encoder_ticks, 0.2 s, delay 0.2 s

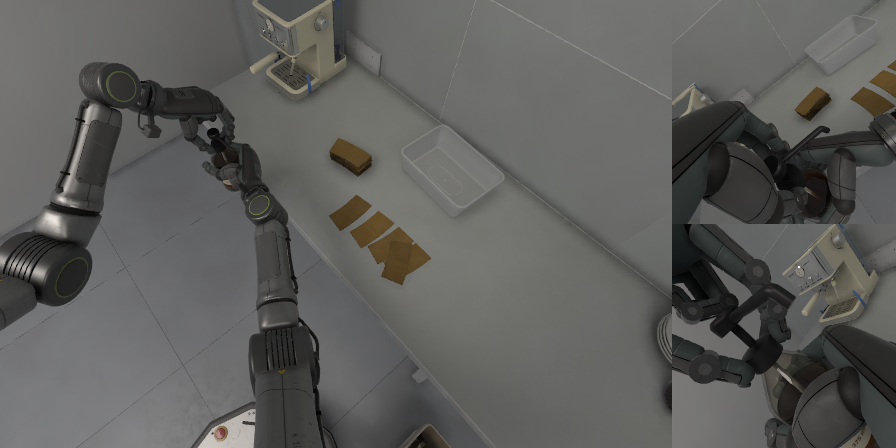R joints 36 -11 51 68 -20 5, 811 112 171, 27 94 -23, 96 -27 0, 17, tips 18 30 145, 24 70 147, 6 59 147, -15 71 144, -33 105 130. L joints 50 4 70 30 -85 -29, 795 74 250, 1 -2 -100, -67 74 -2, 23, tips 24 -36 148, 28 -79 149, 7 -75 149, -12 -51 67, -26 -50 60. Torso joints 877. Camera 260 -273 900, 47 7 -88, 9 -100 -3
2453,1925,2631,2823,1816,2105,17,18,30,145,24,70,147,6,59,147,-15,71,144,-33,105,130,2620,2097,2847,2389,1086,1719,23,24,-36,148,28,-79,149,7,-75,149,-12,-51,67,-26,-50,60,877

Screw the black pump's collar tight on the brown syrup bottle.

2458,1927,2629,2802,1807,2123,2,21,54,140,24,59,143,5,57,145,-15,69,143,-32,106,130,2622,2098,2845,2395,1084,1714,9,22,-39,147,28,-76,149,7,-73,148,-12,-51,67,-26,-50,60,877
